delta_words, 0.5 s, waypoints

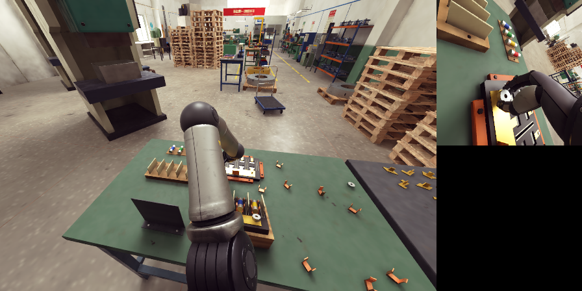R 11 564 538, -1 100 1, -52 -1 85, 21, tips 13 23 104, 20 57 105, 5 56 105, -8 35 48. Base. Head -80 38. Camera 1455, 0 62 79, 100 0 0

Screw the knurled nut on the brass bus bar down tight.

R near 1 tipnear 1 cw 67 close 15t501512497i499495499m500493498r500501499
